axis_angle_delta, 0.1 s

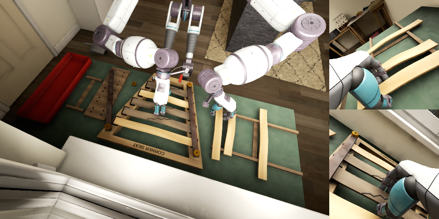R 752 12 65, 1 0 -100, 100 -7 1, 35, tips 21 30 154, 34 86 155, 9 86 155. L 710 315 38, 0 0 -100, -1 -100 0, 42, tips 21 -27 154, 34 -89 154, 9 -89 154. Base. Camera 1154 88 789, -47 -7 -88, -21 98 3

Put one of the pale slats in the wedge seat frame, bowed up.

right position: 0.0 0.0 -0.2; rotation: 0.03 0.96 0.27 0.1; gripper: 1.8; thumb: 0.1 2.1 -0.6; index: -0.2 -1.1 -0.3; middle: -0.1 -1.0 -0.3
left position: 0.0 -0.4 -0.3; rotation: -0.02 0.03 1.00 1.1; gripper: 4.1; thumb: 0.0 -0.2 0.0; index: 0.0 0.0 0.0; middle: 0.0 0.1 0.0
base: 0.0 0.0 0.0
